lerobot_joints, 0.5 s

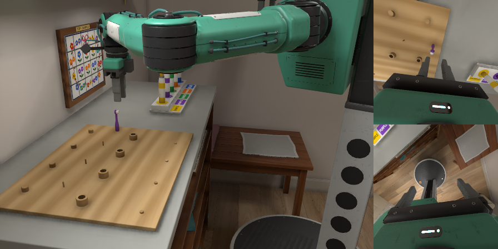R joints 117 46 -75 138 -52 97 -83, 302 -156 336, 0 0 -100, 0 -100 0, 110. L joints 84 72 -84 106 88 -90 56, 533 438 125, 0 0 -100, 38 -92 0, 31. Torso joints 648. Base. Camera -154 1152 426, 49 -79 -38, -85 -53 2
{"right_j1.pos": 117.0, "right_j2.pos": 45.5, "right_j3.pos": -75.1, "right_j4.pos": 137.8, "right_j5.pos": -51.8, "right_j6.pos": 97.4, "right_j7.pos": -82.6, "right_grip.pos": 100, "left_j1.pos": 83.6, "left_j2.pos": 72.1, "left_j3.pos": -84.1, "left_j4.pos": 105.7, "left_j5.pos": 88.2, "left_j6.pos": -90.4, "left_j7.pos": 55.9, "left_grip.pos": 28, "t1.pos": 647.6, "forward.pos": 0.0, "left.pos": 0.0, "turn_left.pos": 0.0}

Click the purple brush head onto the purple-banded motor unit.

{"right_j1.pos": 117.0, "right_j2.pos": 45.5, "right_j3.pos": -75.1, "right_j4.pos": 137.7, "right_j5.pos": -51.7, "right_j6.pos": 97.5, "right_j7.pos": -82.6, "right_grip.pos": 100, "left_j1.pos": 81.6, "left_j2.pos": 72.6, "left_j3.pos": -84.7, "left_j4.pos": 103.6, "left_j5.pos": 86.8, "left_j6.pos": -88.0, "left_j7.pos": 53.4, "left_grip.pos": 28, "t1.pos": 647.1, "forward.pos": -0.1, "left.pos": 0.1, "turn_left.pos": 0.0}
